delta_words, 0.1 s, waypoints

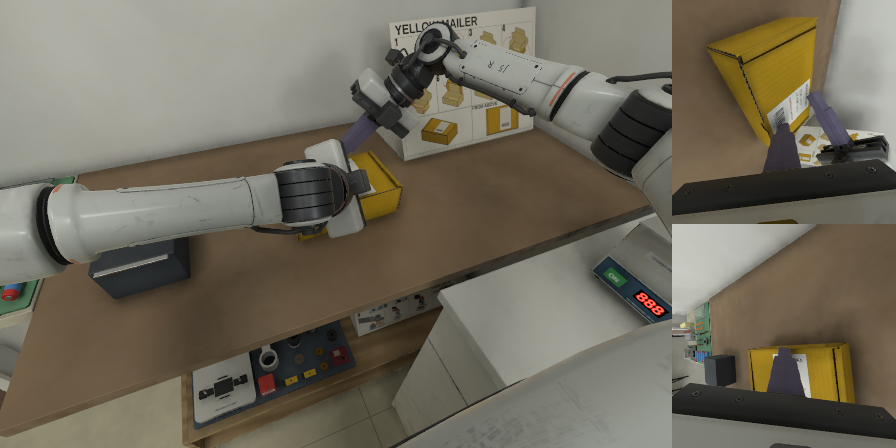R 1 360 532, -63 78 0, 77 63 7, 0. L 43 360 437, 30 58 76, -28 -71 65, 0. Base. Camera 443, 0 73 68, 100 0 0

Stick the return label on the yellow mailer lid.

R right 1 up 2 tipaway 0 open 1 L up 6 tipaway 0 open 1 B500500500
